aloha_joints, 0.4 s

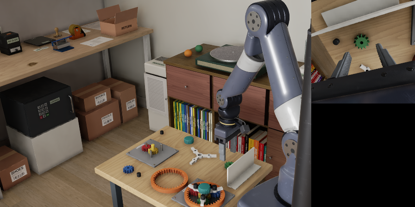R joints 1 34 112 1 33 -19, 401 -6 859, 1 1 -100, -29 96 1, 59. Torso joints 508. Base. Camera -570 826 1670, 79 -44 -43, -52 -85 -7
[0.024, 0.600, 1.963, 0.014, 0.573, -0.328, 0.53, 0.508, 0.000, 0.000, 0.000]

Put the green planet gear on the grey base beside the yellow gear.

[0.037, 0.633, 1.986, 0.004, 0.522, -0.341, 0.53, 0.508, 0.000, 0.000, 0.000]
